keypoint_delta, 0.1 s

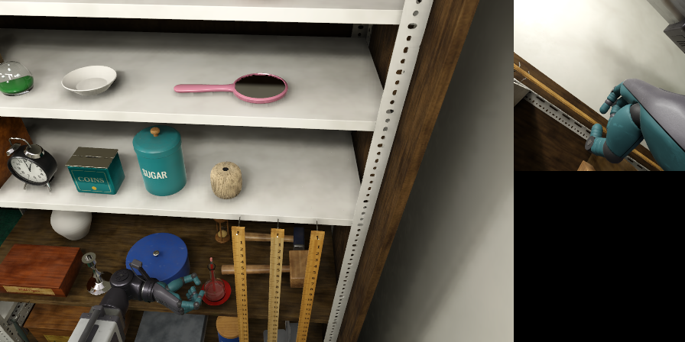R -145 923 585, 91 -4 41, 41 -1 -91, 6, tips 17 30 104, 18 66 105, 6 36 87, -8 31 78, -18 32 70. Camera 1129, 0 66 75, 100 0 0

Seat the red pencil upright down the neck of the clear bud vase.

done
